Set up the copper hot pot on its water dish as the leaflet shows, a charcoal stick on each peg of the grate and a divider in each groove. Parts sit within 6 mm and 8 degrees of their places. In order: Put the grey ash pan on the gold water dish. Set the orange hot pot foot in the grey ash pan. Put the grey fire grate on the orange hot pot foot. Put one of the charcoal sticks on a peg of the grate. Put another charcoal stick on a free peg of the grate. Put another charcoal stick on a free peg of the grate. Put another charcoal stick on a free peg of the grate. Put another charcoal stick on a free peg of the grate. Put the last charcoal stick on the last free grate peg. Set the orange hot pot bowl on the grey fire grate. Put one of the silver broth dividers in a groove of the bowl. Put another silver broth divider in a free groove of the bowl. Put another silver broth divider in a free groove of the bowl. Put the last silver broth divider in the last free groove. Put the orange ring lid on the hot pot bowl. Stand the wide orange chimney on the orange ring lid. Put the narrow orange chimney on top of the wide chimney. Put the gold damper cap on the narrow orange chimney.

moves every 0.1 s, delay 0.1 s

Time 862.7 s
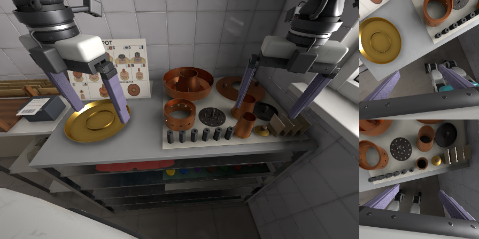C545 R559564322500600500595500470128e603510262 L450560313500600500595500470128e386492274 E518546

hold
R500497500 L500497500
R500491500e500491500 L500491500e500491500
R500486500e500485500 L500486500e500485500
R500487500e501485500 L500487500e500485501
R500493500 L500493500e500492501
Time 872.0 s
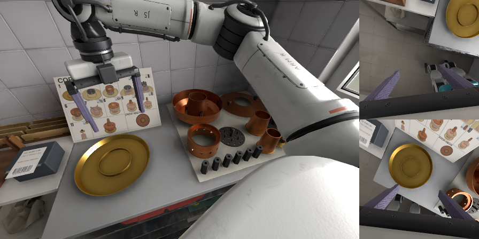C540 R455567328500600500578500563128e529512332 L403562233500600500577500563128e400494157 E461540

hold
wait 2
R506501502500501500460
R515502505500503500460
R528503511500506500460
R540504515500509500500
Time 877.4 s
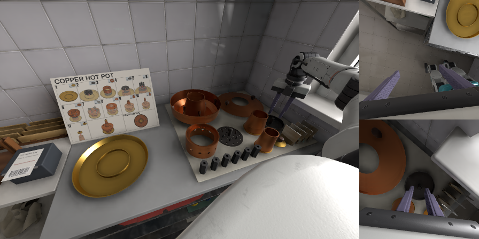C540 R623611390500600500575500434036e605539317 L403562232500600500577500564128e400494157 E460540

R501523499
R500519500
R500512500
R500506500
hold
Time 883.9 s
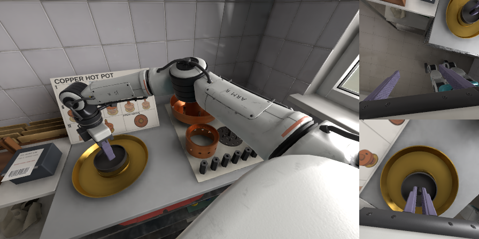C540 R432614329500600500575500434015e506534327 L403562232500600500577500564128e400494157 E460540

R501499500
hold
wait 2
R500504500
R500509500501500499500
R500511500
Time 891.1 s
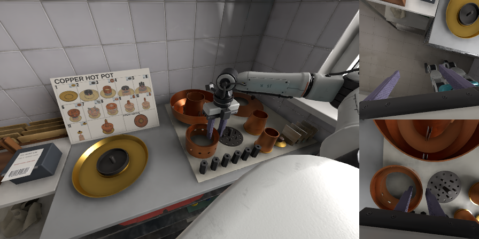C540 R539615357500600500595500531042e603538319 L403562232500600500577500564128e400494157 E460540

hold
R500500500500500500460
R500500500500500500460
R500500500500500500460
hold
R500500500500500500471
hold
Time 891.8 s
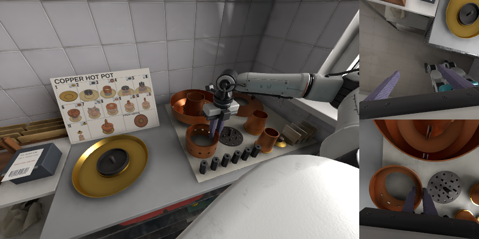C540 R539615357500600500595500531020e603538319 L403562232500600500577500564128e400494157 E460540

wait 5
R498495500
R493490499
R478486496
R465485491e480491516
R454485488e470487522
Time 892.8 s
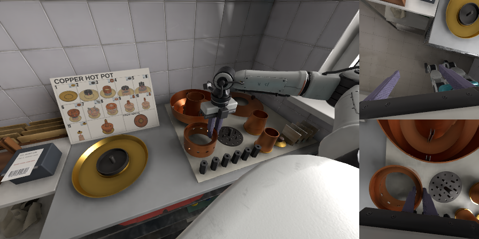C540 R533612355501600501595499531020e598536323 L402562232500600500577500564128e400493157 E460540

R448487488e464487524
R446490487499499502500e459487523
R446491487e459490520
R446491487e455492518
R446491486e452492515
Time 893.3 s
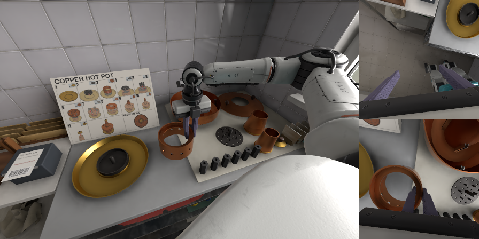C540 R508607349501600500595499532020e580531334 L403562232500600500577500564128e400494157 E460540

R446491487e452490511
R446491487
R446490487
R447491487
R446492487
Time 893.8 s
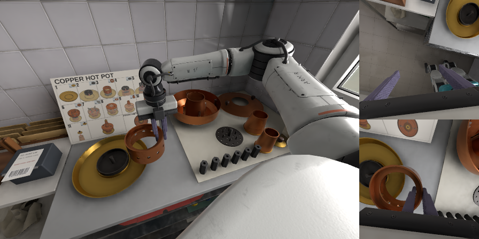C540 R475602341501600500595499532020e547526339 L403562232500600500577500564128e400494157 E460540

R447494487
R449497488
R455502489
R470508493e471504492
R485509497e486503496
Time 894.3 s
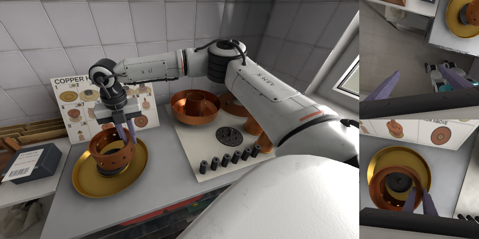C540 R449602335501600500595499532020e522527334 L403562232500600500577500564128e401494157 E460540

R495506500e496501499
Re501502501
hold
hold
R501505500
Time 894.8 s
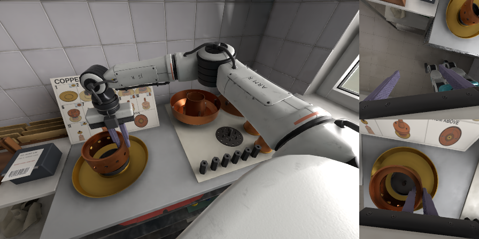C540 R447605334500600500595500532020e521528334 L403562232500600500577500564128e400494157 E460540

R501511500
R501514500500500501500
R499513500
R500512499
R500511499
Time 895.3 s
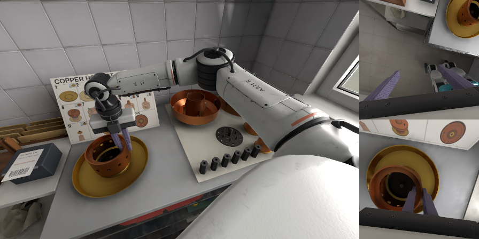C540 R447612334500600500595500532020e521532334 L403562232500600500577500564128e400494157 E460540

R499509500500500502500
R500507500
R500503500
hold
hold
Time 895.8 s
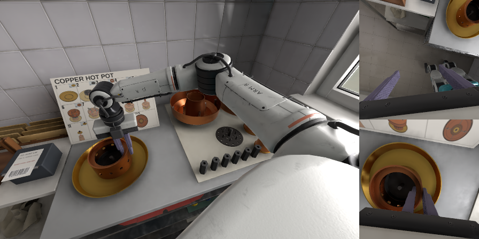C540 R447616334500600500595500532020e521534335 L403562232500600500577500564128e400494157 E460540

R499500500500500500513
hold
hold
hold
hold
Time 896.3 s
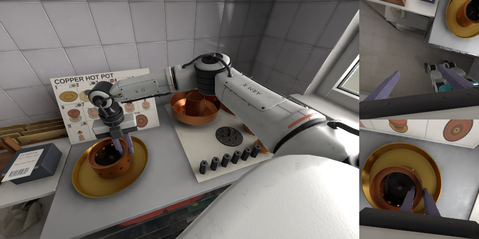C540 R447616334500600500595500532033e521534334 L403562232500600500577500564128e400494157 E460540

hold
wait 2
R501494500
R501486500
R500477500
R501470499
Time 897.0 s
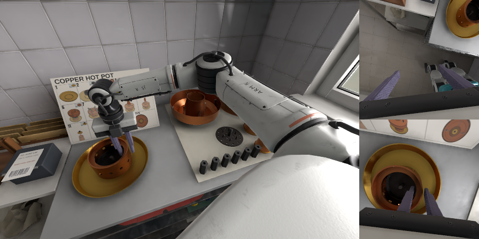C540 R447612335499600501595500532033e521531335 L402562232500600500577500564128e400494157 E460540

R506464501
R515462504500500500504e516478502
R529468509500501500500
R541478512500502499500
R548489513500502499500
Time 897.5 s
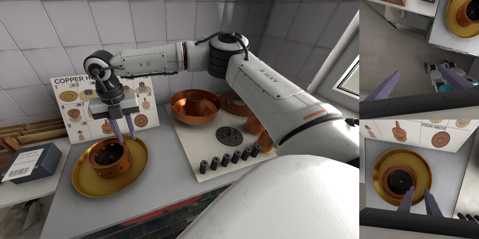C540 R456594337499600501595500531033e534522337 L403562232500600500577500564128e400494157 E460540

R550498514500502499500
R551504514499503500500
R551507514499503500500
R551508514500502499500e546506497
R550508514500502499500e544506494
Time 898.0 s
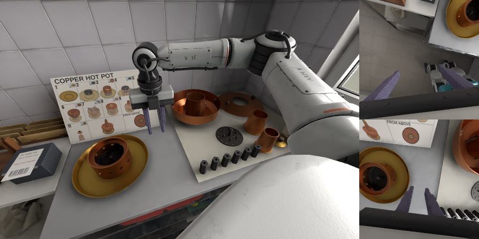C540 R481594344499600501596501527037e556524339 L402562232500600500577500564128e400494157 E460540

R550508514e544509491
R551509514499502499500e544511488
R551509514500502499500e542510485
R550508514500502499500
R550508514500503499500
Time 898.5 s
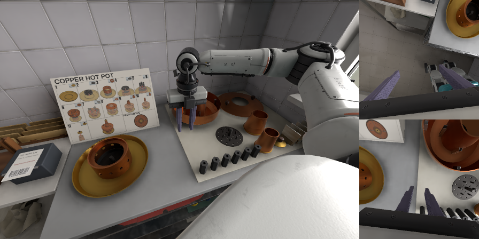C540 R508598352499600501597501524037e581529333 L403562232500600500577500564128e400494157 E460540

R550508514500503499500
R550508514500502499500
R550508514500502499500
R551508514500503499500
R550508514
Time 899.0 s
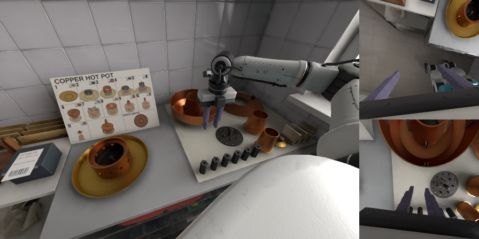C540 R538603360500600501598500519037e603537319 L402562232500600500577500564128e400494157 E460540

R547508514500502499500
R542507512500502500500
R531505508
R519503505500501499500
R508501503
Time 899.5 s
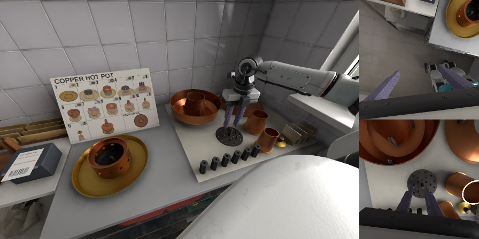C540 R560607366499600500599501516037e611540310 L402562232500600500577500564128e400494157 E460540

hold
R500500500
hold
R500501500
R499506500
R499512500
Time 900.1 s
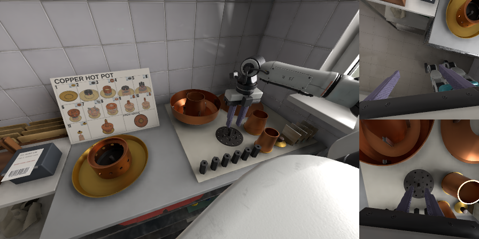C540 R561607367500600500599500515037e611540311 L403562232500600500577500564128e400494157 E460540

R499518500
R500522500
R500518501
R500512500
R500506500
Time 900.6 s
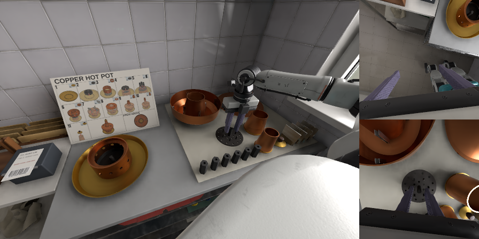C540 R561616367500600500599500515037e610540311 L402562232500600500577500564128e400494157 E460540

hold
hold
R500500500501501500464
hold
R500500500500500500500
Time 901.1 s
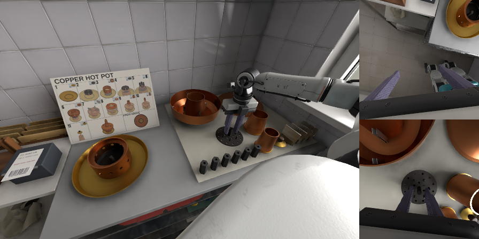C540 R561617367500600501599500515037e610540311 L403562232500600500577500564128e400494157 E460540

hold
hold
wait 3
R500493500
R499485500
R495470500
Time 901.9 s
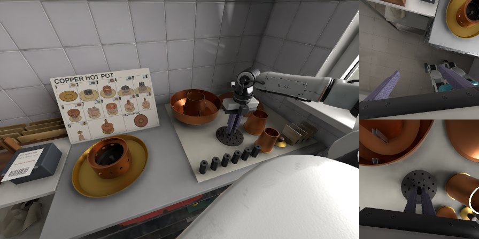C540 R561615366500600500599500515014e610540311 L402562232500600500577500564128e400494156 E460540

R492458497
R483453495
R474455493
R464463491
R457472488
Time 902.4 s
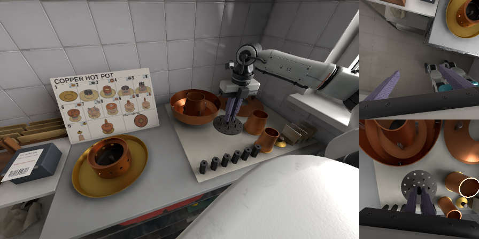C540 R549593364500600501599499514014e606538316 L402562232500600500577500564128e400494157 E460540

R453481486e477486520
R451488486e475482520
R449494485e472484521
R449497485e468486521
R449499485
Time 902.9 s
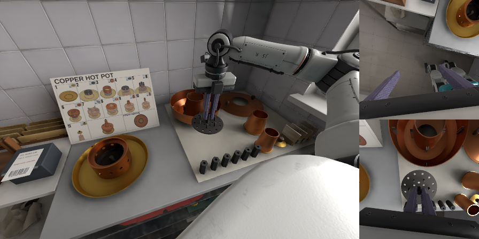C540 R523588356501600501599499515014e591530327 L403562232500600500577500564128e400494157 E460540

R449499485
R448499485
R449499485
R449499486
R449499486e456489509
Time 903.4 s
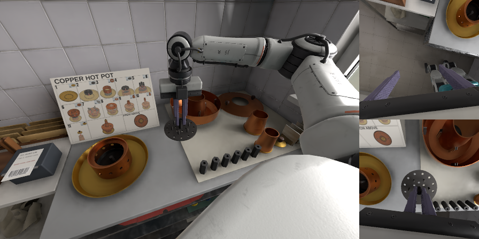C540 R495588348501600500599499515014e569524336 L403562232500600500577500564128e400494157 E460540

R449499485
R449499485
R449499485
R449499486
R449499486
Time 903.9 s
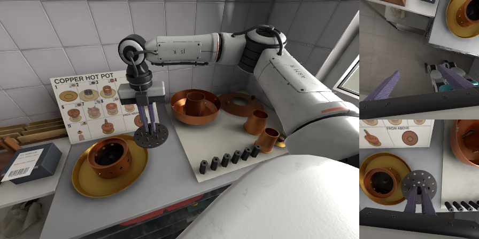C540 R467589340501600500599499515014e542521338 L403562232500600500577500564128e400494157 E460540

R449500485
R449501485e452499487
R450502486e453499483
R454506487
R460509489
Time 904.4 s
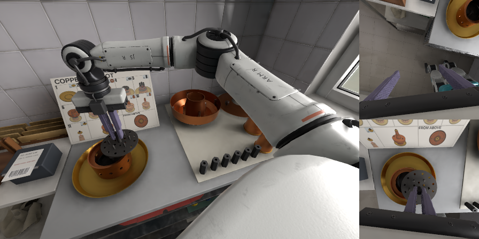C540 R440591332501600500599499515014e515522330 L403562232500600500577500564128e400494157 E460540

R473510493
R486509497
R496505501
hold
hold
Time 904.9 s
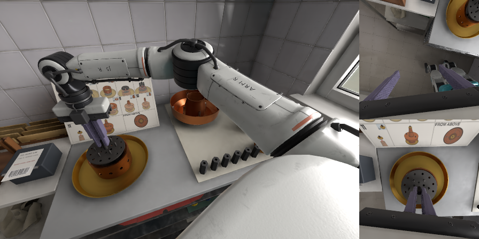C540 R432596330500600500599500515014e507525326 L403562232500600500577500564128e400494157 E460540

hold
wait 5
R500503500
R500508499
R501511499501499500500
R501510500
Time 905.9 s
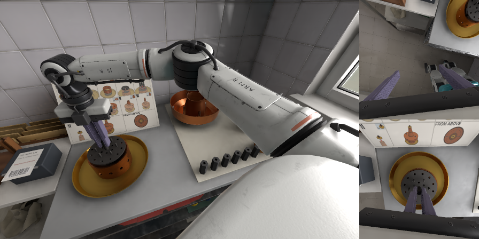C540 R432598329500600501599500515014e507527326 L403562232500600500577500564128e400494157 E460540

R501509500500500500500
R500507500
R500503500
hold
hold
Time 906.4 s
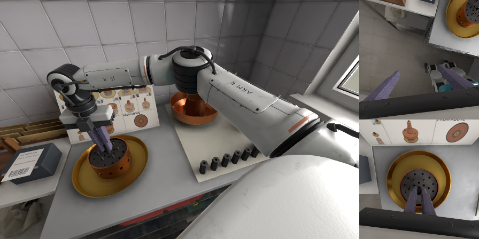C540 R432603330500600501599500515014e507529327 L403562232500600500577500564128e400494157 E460540

hold
R500499500500500500513
hold
hold
hold
hold
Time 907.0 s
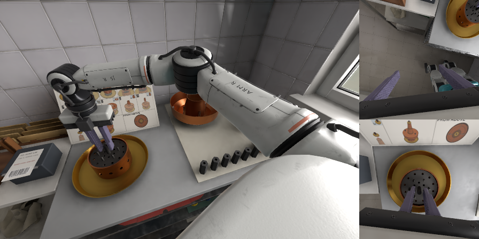C540 R432602330500600501599500515027e507528327 L402562232500600500577500564128e400494157 E460540

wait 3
R500501499
hold
R500501500
hold
hold
R500493500
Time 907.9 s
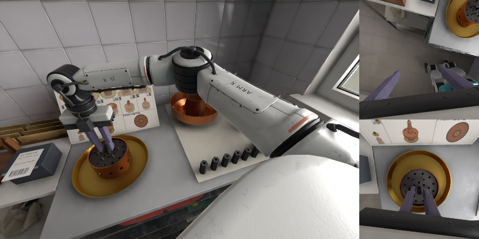C540 R432603330500600501599500515027e507529327 L403562232500600500577500564128e400494157 E460540

R500484500
R501471500
R505463499500500500511
R514459498
R526462497
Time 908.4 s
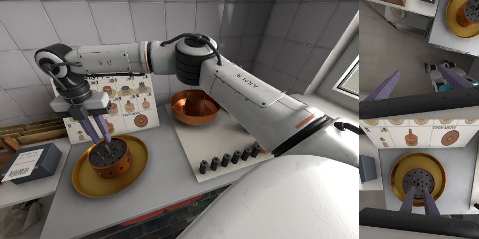C540 R435587329500600501599500515027e510521327 L403562232500600500577500564128e400494157 E460540

R540476496500498500500
R550493495499497500500
R554507494499497499500e551498517
R554515494499497499500
R554519494
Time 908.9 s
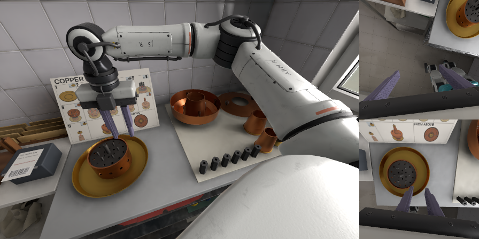C540 R461584326499600501598501520038e536517336 L403562232500600500577500564128e400494157 E460540

R554519494499498499500
R553519494499498499500
R553520494499498499500
R554520493499498498500
R554519494499497499500
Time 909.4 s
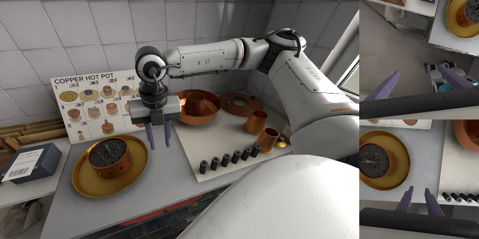C540 R489594323499600501597501523038e564524338 L402562232500600500577500564128e400494157 E460540

R553518494499497499500e552514488
R552518494499497499500e550514483
R550517494500497499500e548516479
R546516495500498499500e545517476
R534512496e534512479
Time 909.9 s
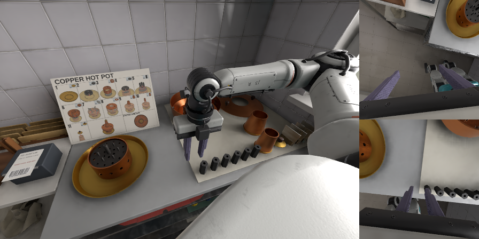C540 R517603320499600500596501528038e592533327 L402563232500600500577500564128e400494157 E460540

R521507497500499499500
R509503499
hold
hold
hold
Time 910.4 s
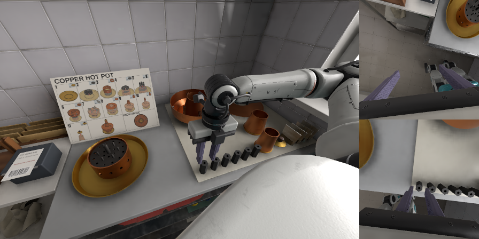C540 R522605319500600500596500529038e598535324 L403562232500600500577500564128e400494157 E460540

hold
hold
R500504500499499500500
R500510500499498500500
R500516501
R499519501
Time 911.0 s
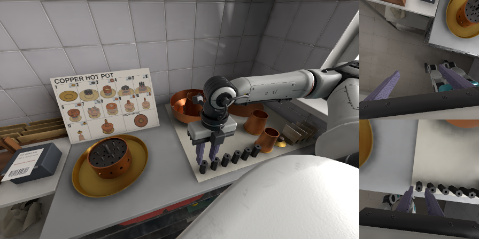C540 R522608320500600499595500531038e597536324 L403562232500600500577500564128e400494157 E460540

R500516500
R500510500
R500505500
hold
hold
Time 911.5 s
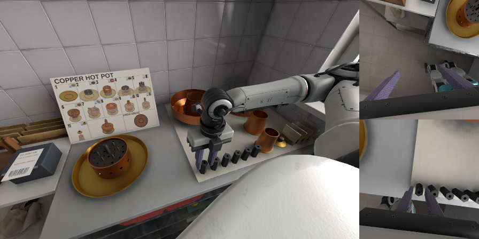C540 R522614320500600499595500531038e597536324 L403562232500600500577500564128e400494157 E460540

R500499500500500500463
hold
R500500500
hold
hold
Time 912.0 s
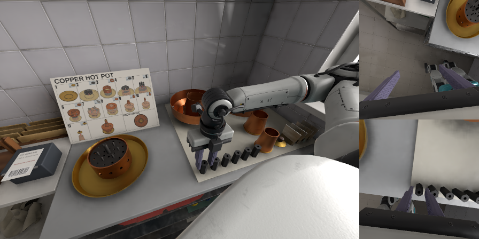C540 R522614320500600499595500531023e597536324 L403562232500600500577500564128e400494157 E460540

hold
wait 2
R500494500
R499488500
R496484500
R491483501
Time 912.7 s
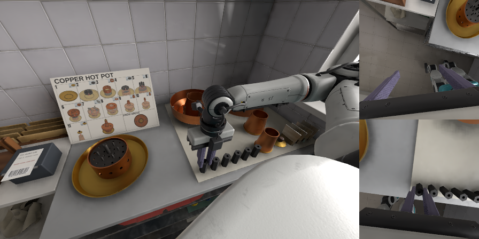C540 R522610320500600499595500531023e596536325 L402562232500600500577500564128e400494157 E460540

R478482502
R465483503
R456484503500499500500
R451485503e450480520
R450485503e450482516
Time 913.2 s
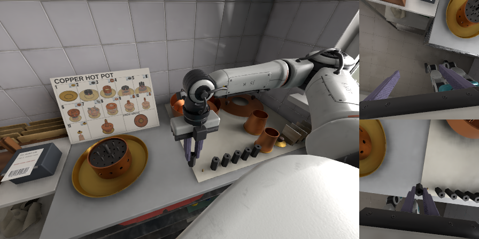C540 R506601321501600499595500532023e576528335 L403562232500600500577500564128e400493157 E460540

R451485504e451485511
R451486504
R450486504
R450487504
R451487504
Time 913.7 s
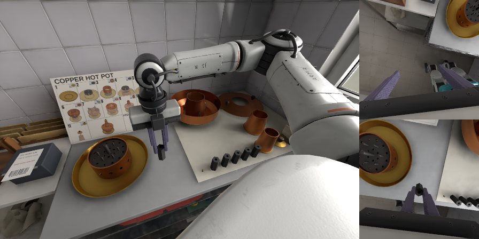C540 R478593323501600499595500532023e549522338 L403562232500600500577500564128e400494157 E460540

R451486504
R451486504
R451486504501499501500
R450486504
R450487504
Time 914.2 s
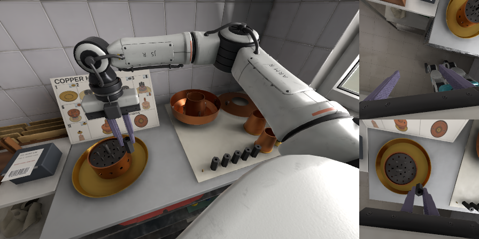C540 R454587325501600499595500532023e528520335 L403562232500600500577500564128e400494157 E460540

R451488504
R454490505
R458493505
R470498504
R483502503
